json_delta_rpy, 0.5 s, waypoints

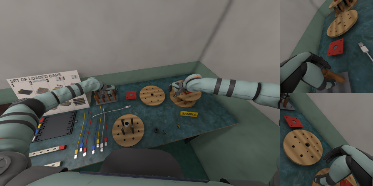R 509 -199 172, 0 0 -100, 94 34 0, 42, tips 13 12 105, 20 66 105, 6 67 106. L 544 241 85, 0 0 -100, -75 66 0, 26, tips 12 -20 105, 20 -59 106, 6 -59 106. Base. Head 3 49. Camera 81 4 663, 65 3 -76, 5 -100 0

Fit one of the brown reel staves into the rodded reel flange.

{"right": {"position": {"x": -0.1, "y": 0.0, "z": 0.0}, "thumb": {"thumb_x": 0.2, "thumb_y": -0.7, "thumb_z": 0.0}, "index": {"index_x": 0.0, "index_y": 0.2, "index_z": 0.0}, "middle": {"middle_x": 0.0, "middle_y": 0.1, "middle_z": 0.0}}, "left": {"position": {"x": -0.7, "y": 0.0, "z": -0.4}, "rotation": {"roll": -0.1, "pitch": 0.0, "yaw": 0.0}, "grip": 0.16, "thumb": {"thumb_x": 1.0, "thumb_y": -6.2, "thumb_z": 0.0}, "index": {"index_x": 0.0, "index_y": 8.4, "index_z": 0.1}, "middle": {"middle_x": 0.0, "middle_y": 7.4, "middle_z": 0.0}}, "base": {"forward": 0.2, "left": -0.1, "turn_left": 0.0}}
